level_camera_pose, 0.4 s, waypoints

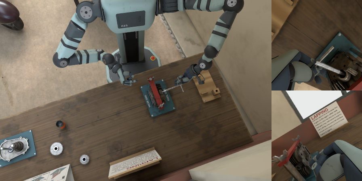R -28 1234 457, 97 17 -16, -16 1 -99, 0, tips 17 37 67, 15 40 104, 5 37 62, -8 34 55. L 192 1207 430, -91 29 -30, -26 -96 -13, 0, tips 13 -51 97, 19 -37 103, 4 -26 96, -9 -37 46. Base. Camera 1335, -2 95 31, 100 2 0
R493808364597517484484501401000t500500500i500500500m500500500r500500500 L548802357409529470474404487000t500500500i500500500m500500500r500500500 B500500500

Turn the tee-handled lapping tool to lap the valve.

R493809364597517484484501401000i500499500 L549800355410529469513450415000t507480485i495516490m500502498r500501500
